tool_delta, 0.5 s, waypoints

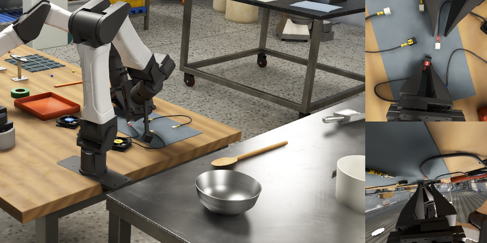R -103 655 1662, -38 60 70, -88 0 -48, 21. L -115 665 1734, 28 85 -44, -93 12 -35, 12. Camera 682, 3 37 93, 100 -7 0

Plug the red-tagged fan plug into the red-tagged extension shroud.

R509500509500500500500 L500500500500500500499
